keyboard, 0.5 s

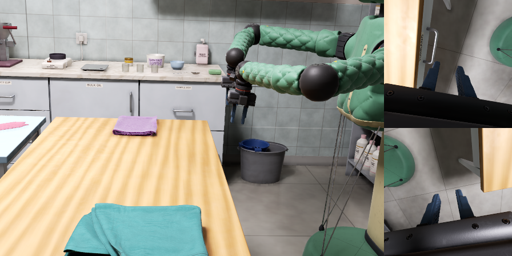R 205 469 2047, 0 100 0, -100 0 -6, 31. L 211 494 1827, -11 99 0, 99 11 6, 33. Base. Camera 1375, 1 28 96, 100 -4 0

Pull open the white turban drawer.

L> a16 f56 s11 k1 j14 x3
